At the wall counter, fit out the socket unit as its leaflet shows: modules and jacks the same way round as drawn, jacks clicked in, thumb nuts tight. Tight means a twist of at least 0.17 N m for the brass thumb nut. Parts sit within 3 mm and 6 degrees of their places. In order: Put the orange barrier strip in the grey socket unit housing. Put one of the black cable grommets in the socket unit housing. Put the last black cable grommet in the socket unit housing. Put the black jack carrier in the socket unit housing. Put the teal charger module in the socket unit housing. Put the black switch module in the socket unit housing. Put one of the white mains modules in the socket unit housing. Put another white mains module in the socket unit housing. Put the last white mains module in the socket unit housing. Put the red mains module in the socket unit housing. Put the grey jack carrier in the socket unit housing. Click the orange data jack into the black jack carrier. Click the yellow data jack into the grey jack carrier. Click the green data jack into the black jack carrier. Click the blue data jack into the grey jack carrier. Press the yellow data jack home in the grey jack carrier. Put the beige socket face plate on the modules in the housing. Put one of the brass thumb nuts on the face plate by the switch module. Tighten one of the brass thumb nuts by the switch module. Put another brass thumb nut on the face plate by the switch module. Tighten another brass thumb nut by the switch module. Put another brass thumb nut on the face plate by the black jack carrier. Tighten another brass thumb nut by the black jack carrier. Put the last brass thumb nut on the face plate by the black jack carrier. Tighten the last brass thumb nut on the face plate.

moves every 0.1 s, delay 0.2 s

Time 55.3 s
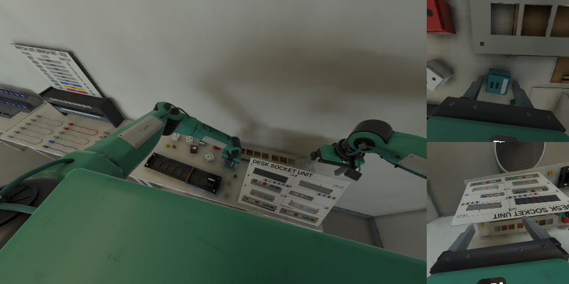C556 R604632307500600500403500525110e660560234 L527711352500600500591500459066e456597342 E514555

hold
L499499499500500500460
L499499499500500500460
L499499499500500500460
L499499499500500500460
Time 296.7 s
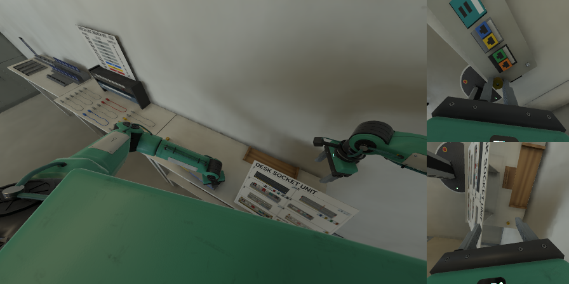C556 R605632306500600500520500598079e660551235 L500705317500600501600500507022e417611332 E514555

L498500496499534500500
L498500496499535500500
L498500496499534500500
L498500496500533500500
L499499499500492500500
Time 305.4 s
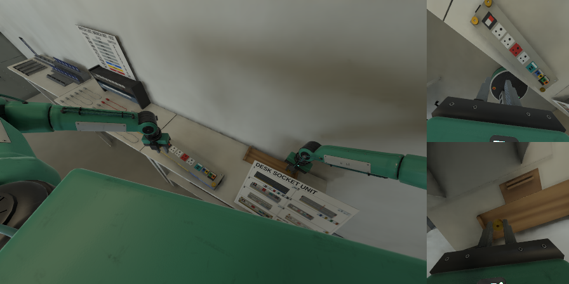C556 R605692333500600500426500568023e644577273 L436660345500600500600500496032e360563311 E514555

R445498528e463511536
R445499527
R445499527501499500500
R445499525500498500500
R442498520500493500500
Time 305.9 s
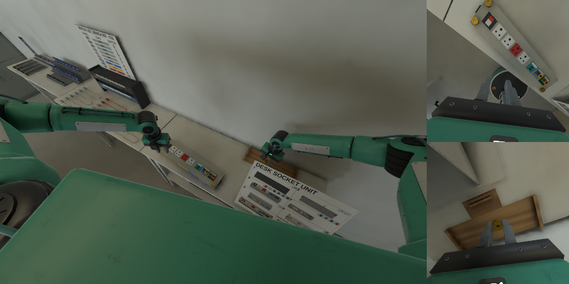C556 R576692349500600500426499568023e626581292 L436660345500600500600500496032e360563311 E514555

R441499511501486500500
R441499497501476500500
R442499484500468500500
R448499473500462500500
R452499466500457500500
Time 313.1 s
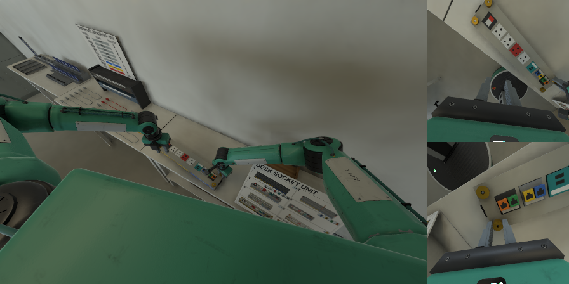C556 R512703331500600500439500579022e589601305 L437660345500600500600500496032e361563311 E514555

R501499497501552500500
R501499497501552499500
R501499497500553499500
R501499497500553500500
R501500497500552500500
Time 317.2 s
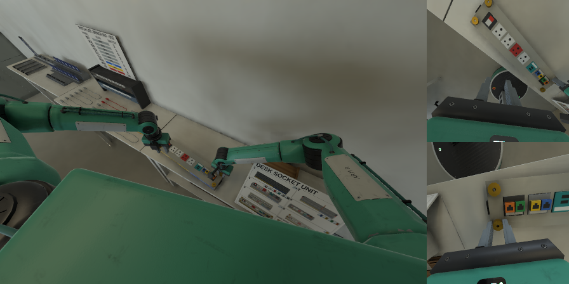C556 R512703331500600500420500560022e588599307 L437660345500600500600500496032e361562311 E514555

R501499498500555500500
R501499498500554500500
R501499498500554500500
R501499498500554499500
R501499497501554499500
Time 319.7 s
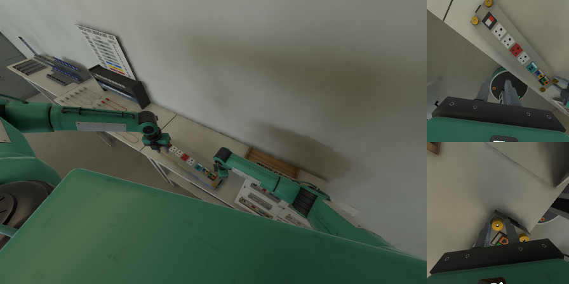C556 R512704331500600500514500401032e587636276 L436660345500600500600500496032e361563311 E514555

R501499500499448500500
R501499500499446500500
R500499499500446501500
R500499498500446501500
R501498499499446500500e503479520
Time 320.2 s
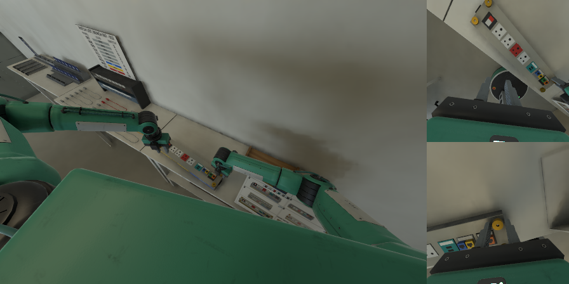C556 R512704332501600500583499444032e590628284 L436660345500600500600500496032e361563311 E514555

R501498499499446500500
R501499500499446501500
R500499499500446501500
R501499499500447501500
R501499498499447500500
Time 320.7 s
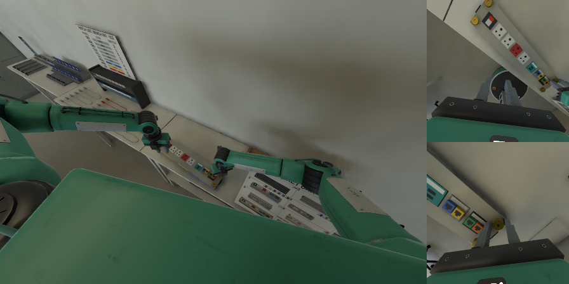C556 R512703332500600500592500539032e592618293 L436660345500600500600500496032e361563311 E514555

R501499499499447500500
R501499500500448500500
R501499500500447501500
R500498499499447501500
R501498499499446500500
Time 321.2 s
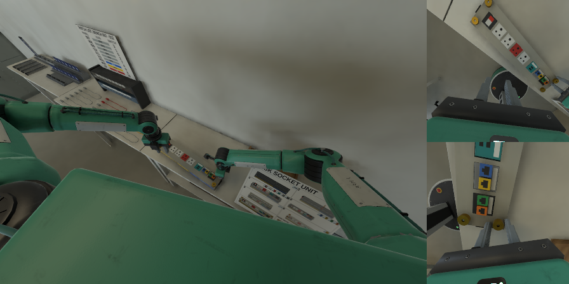C556 R512704331501600500520500598032e591609300 L436660345500600500600500496032e361562311 E514555

R501499499500446500500
R501499499500447501500
R500499499499452500484
R501499499499472500500
R501499498500499500500
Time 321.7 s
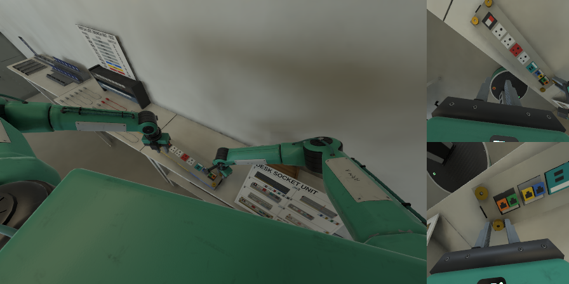C556 R512703331500600500429500571032e589601305 L436660345500600500600500496032e361563311 E514555

R501499499501526500500
R501499498500545500500
R501499498500555500500
R501499498501557500500
R501499498501556499490e502514491
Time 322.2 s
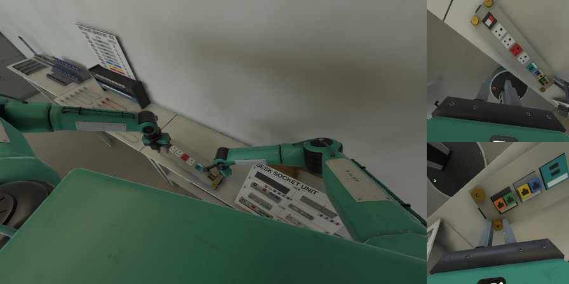C556 R512703331500600500453500588022e589602304 L437660345500600500600500496032e361562311 E514555

R501499498500556500500
R501499498500556500500
R501499497501556500500
R500499497501556500500
R500499497500557500500
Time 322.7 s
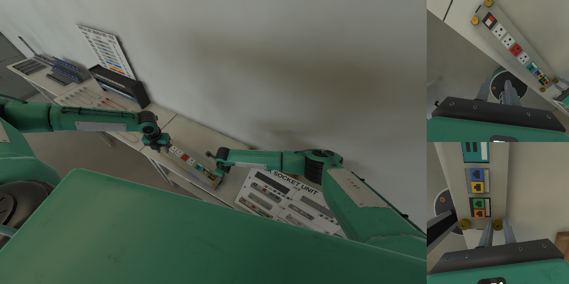C556 R512703332500600500552500585022e591610299 L437659345500600500600500496032e361562311 E514555

R500499497500556500500
R500499497500557499500
R500499497500556499500
R500499497500556500500
R499499497500556500500
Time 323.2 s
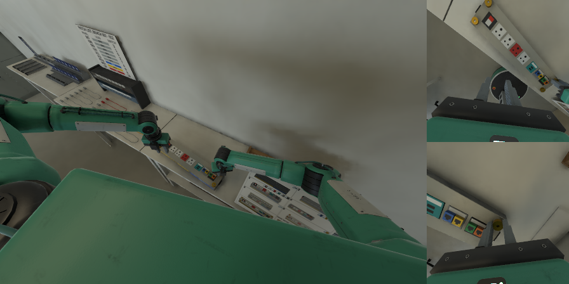C556 R512703332500600500600500499022e592620291 L436659345500600500600500496032e361562310 E514555

R499499497500557500500
R499499497500557500500
R499499497500556500500
R499499497500556500500e489516483
R498499497500553500500
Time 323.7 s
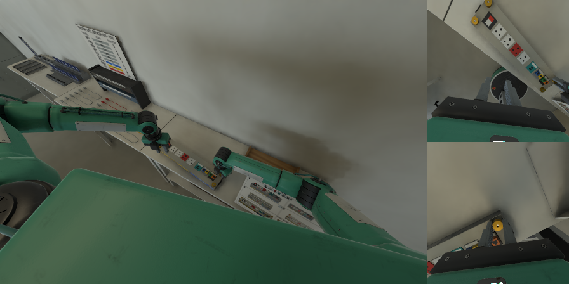C556 R512703332500600500551500414022e589630281 L436659345500600500600500496032e361562311 E514555

R498499497500534500500
R499499497500513500500
hold
hold
R501499499500500500500
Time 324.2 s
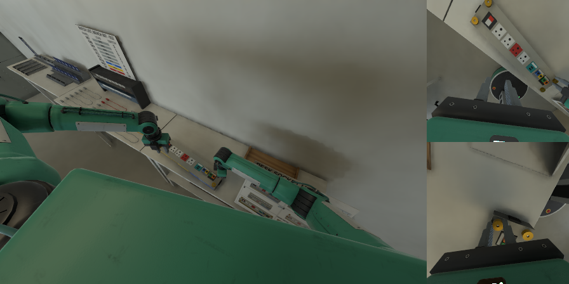C556 R513704332500600500492500400022e586637275 L436660345500600500600500496032e361563311 E514555

hold
hold
hold
R499499498500496500510
R499499497500489500500
R498499497500473500500
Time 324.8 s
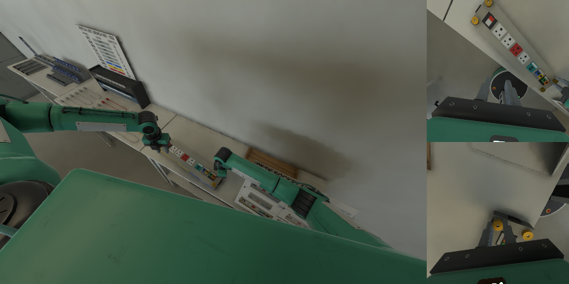C556 R513704332500600500493500400022e586637275 L437660345500600500600500496032e361563311 E514555

R499499497500458500500
R499499497499450501500
R499499497499449501500
R500499498500448500500
R501499499500452500484
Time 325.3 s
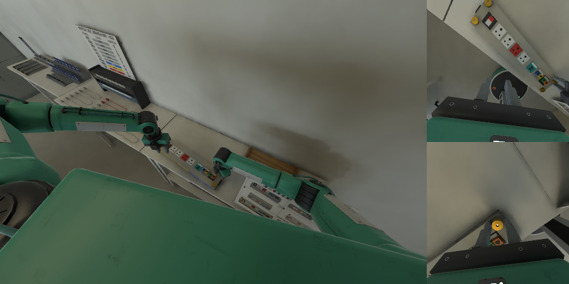C556 R512704331500600500553500415032e588632280 L436660345500600500600500496032e361563311 E514555

hold
R501499500500498500500
R500499499500522500500
R500499499500537500500
R500499499501543500500
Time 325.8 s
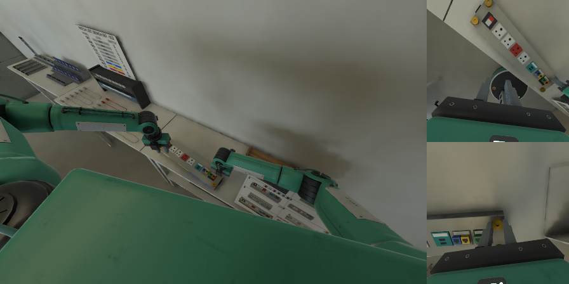C556 R512704331501600500585499448023e590626286 L436660345500600500600500496032e361563311 E514555

R501499499501544500490
R501499498501545500500
R501499498500542500500
R501499498500526500500
R501499497500510500500
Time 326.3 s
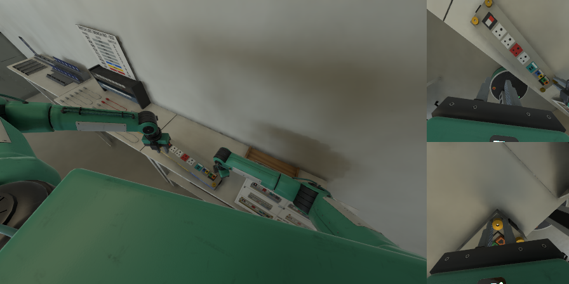C556 R512704332500600500523500403022e588634278 L437660345500600500600500496032e361563311 E514555

hold
hold
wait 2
R501499499500500500500
hold
hold
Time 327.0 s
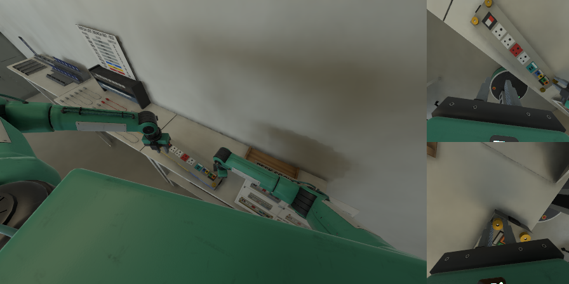C556 R512704332500600500507500400022e586636276 L437660345500600500600500496032e361563311 E514555

hold
R501499498500495500510
R501499497500488500500
R501499497500473500500
R501499499500458500500
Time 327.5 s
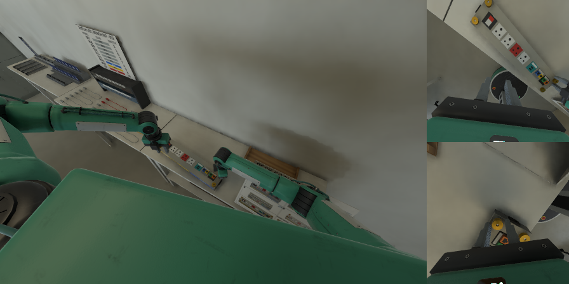C556 R512704332500600500511500401032e586636276 L437660345500600500600500496032e361563311 E514555

R501499500500449501500
R501499499499448501500
R501498499499448500500
R501498499500453500484
R501499499500473500500
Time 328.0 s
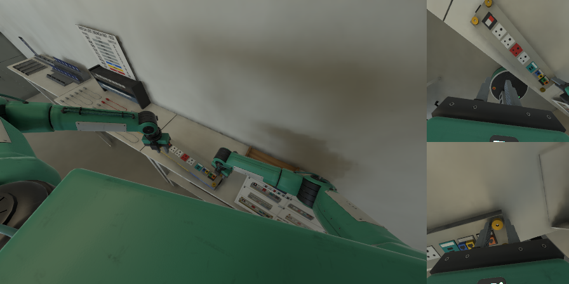C556 R512704331500600500585499448032e590627285 L436660345500600500600500496032e361563311 E514555

R500499498500499501500
R500499499500526500500
R500499499500544500500
R500499498501552500490
R500499498501554500500
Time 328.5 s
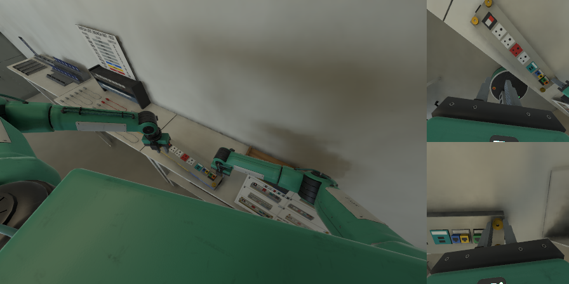C556 R512704331500600500585499447024e590626286 L436660345500600500600500496032e361563311 E514555

R500499498500555500500
R500499498500551500500
R501499498500533500500
hold
R501499497
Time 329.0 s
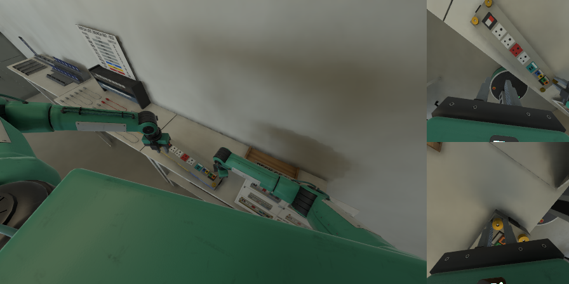C556 R512704332501600500509500400024e586635276 L436660345500600500600500496032e361563311 E514555

hold
R501499499
hold
hold
hold
R501499498500496500510
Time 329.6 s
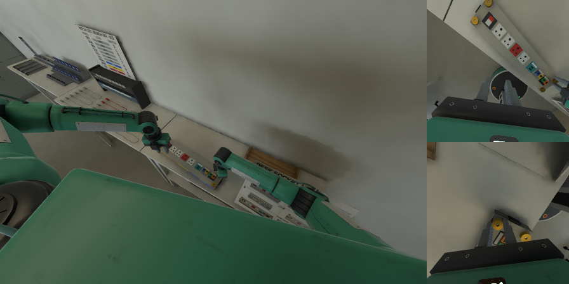C556 R512704332500600500504500400024e586636275 L437660345500600500600500496032e361563311 E514555

R501499497500490500508
R501499498500474501500
R501499499500458501500
R501499499500450500500
R500499499499449500500
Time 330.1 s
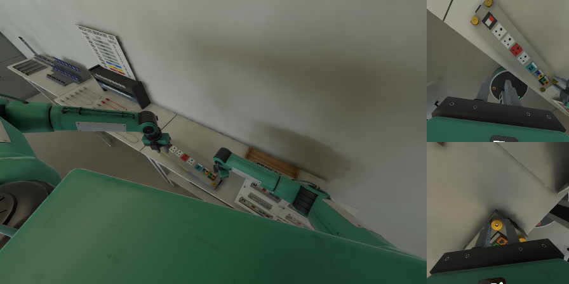C556 R512704332500600500531500405032e587635277 L437660345500600500600500496032e361563311 E514555

R500499499499448500500
R501499499500452500484
R501499498500473501500
R501499499500499501500
R500499499500525500500
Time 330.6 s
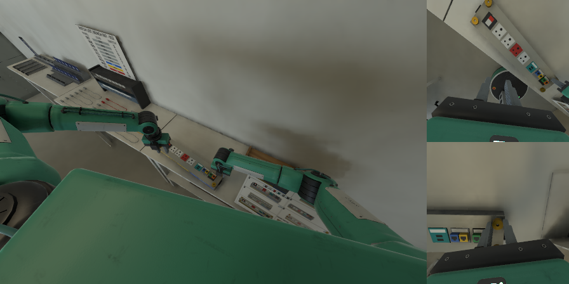C556 R512704331501600500593499464024e590626286 L436660345500600500600500496032e361563311 E514555

R500499499501544500500
R500499499501553500500
R501499499500554500500
R501499498500554500500
R501499498501550500500
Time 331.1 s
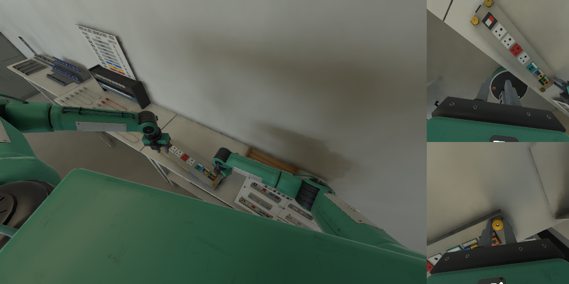C556 R512704331500600500554500416024e589631281 L437660345500600500600500496032e361563311 E514555

R501499498501532500500
R501499497500512500500
hold
hold
R501499499500500500500
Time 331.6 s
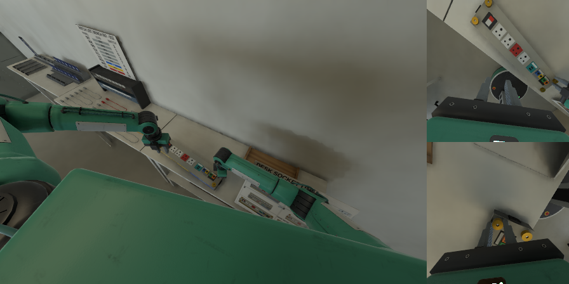C556 R512704332500600500498500400024e585637274 L437660345500600500600500496032e361563311 E514555

hold
hold
hold
R501499499500500500500
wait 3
R501499498500495500510
R501499497500488500508
